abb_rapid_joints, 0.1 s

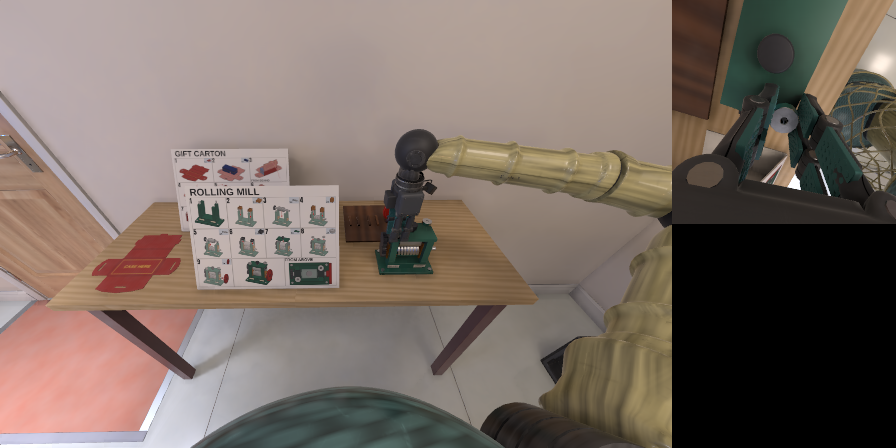R joints 117 68 76 130 104 93 159, 542 -290 941, 0 -1 -100, -99 14 0, 22. Torso joints 503. Camera 133 -20 1361, 74 -17 -65, -23 -97 0
MoveAbsJ [116.5,67.8,76.2,129.7,104.3,92.7,159.1], vmax, fine, tool0;
g_MoveTo 22.5;
Set_torso [503.3];

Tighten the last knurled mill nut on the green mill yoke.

MoveAbsJ [116.6,67.8,76.2,129.9,103.9,92.5,159.2], vmax, fine, tool0;
g_MoveTo 34.7;
